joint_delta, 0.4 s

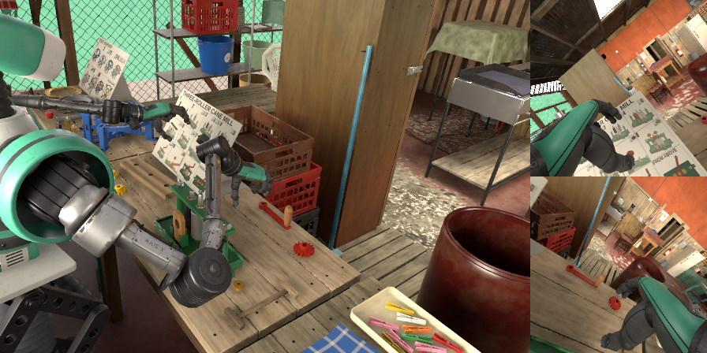R joints 38 42 -34 116 21 -90 55, 535 -217 201, 13 -1 -99, 95 -28 13, 76, tips 15 1 125, 24 93 126, 6 92 126, -10 40 66, -21 39 60. L joints 68 63 -76 114 6 -36 76, 600 172 252, 60 -16 -78, -76 19 -62, 66, tips 15 -7 125, 23 -87 126, 6 -87 125, -10 -40 66, -22 -39 60. Torso joints 308. Base. Camera -241 -866 840, 69 53 -49, 65 -76 8

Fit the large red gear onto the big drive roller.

R410561506407355799552505t500498500i500503500m500503500r501500500l500500500 L501500500499501500499501t500500500i500500500m500499501r500501499l500500500 B500500500
